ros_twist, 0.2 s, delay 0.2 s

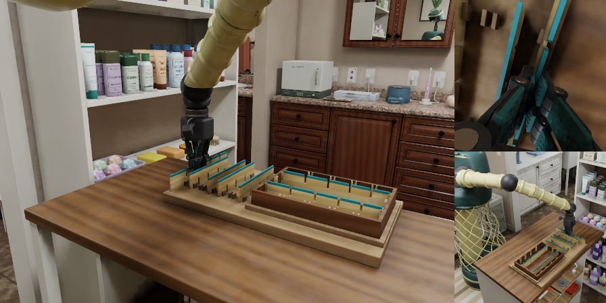R 940 -181 60, 0 0 -100, 41 91 0, 3. Base. Camera -4 -404 396, 95 14 -28, 15 -99 1

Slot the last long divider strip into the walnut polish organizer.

twist: {linear: {x: -0.003, y: -0.007, z: 0.122}, angular: {x: 0.00, y: 0.00, z: 0.00}}
gripper: {position: 0.000}
cmd_vel: {linear: {x: 0.000, y: 0.000}, angular: {z: 0.00}}
